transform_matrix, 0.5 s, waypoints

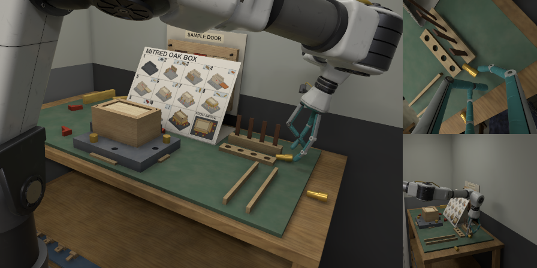R 597 -508 61, 2 29 -96, -6 -95 -29, 66, tips 0 41 169, 25 15 200, -41 24 207. Base. Camera -326 -340 456, 92 11 -39, 15 -99 8
matrix: 0.998 -0.056 0.024 0.597 -0.061 -0.954 0.293 -0.508 0.007 -0.294 -0.956 0.061; gripper: 0.066; thumb: 0.000 0.041 0.169; index: 0.025 0.015 0.200; middle: -0.041 0.024 0.207
base: 0.000 0.000 0.000

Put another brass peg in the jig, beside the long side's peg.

gripper: 0.053; thumb: 0.000 0.040 0.169; middle: -0.026 0.015 0.200
